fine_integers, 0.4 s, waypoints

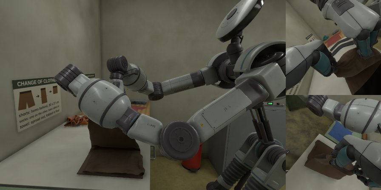R 681 116 1068, 0 -22 -97, 0 97 -22, 0, tips 20 49 152, 31 67 155, 6 69 152. L 812 114 1067, 1 -27 -96, 0 96 -27, 1, tips 21 -36 153, 29 -58 153, 7 -58 153. Base. Camera 531 865 1291, 5 -99 -16, -100 -5 2
68148,11579,106849,1,31216,-3525,0,1969,4893,15249,3102,6698,15514,560,6879,15244,81248,11393,106697,47,31016,-4198,106,2117,-3620,15305,2909,-5753,15317,662,-5779,15306,0,0,0

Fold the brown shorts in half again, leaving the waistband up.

68032,16638,102357,-3,31123,-4492,0,2592,8251,13647,2852,4170,14316,655,6156,14943,81207,16428,102170,30,30883,-5333,0,2527,-7404,13871,2845,-3711,14307,702,-4840,14759,18,3,0
